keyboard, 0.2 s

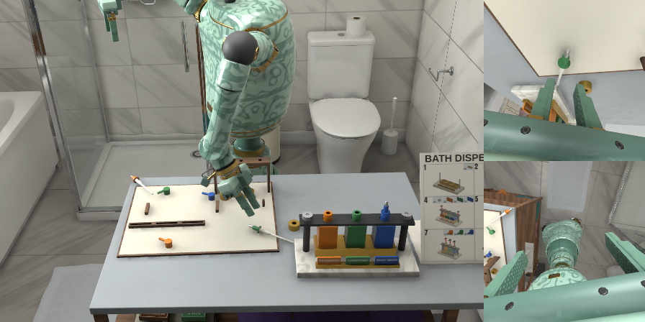R -465 593 1815, 0 100 0, -36 0 93, 110. L -1 944 1260, 48 85 -22, 43 -1 90, 28. Base. Camera 1032, -2 53 85, 100 3 0

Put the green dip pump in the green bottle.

L> a14 f13 w5 j1
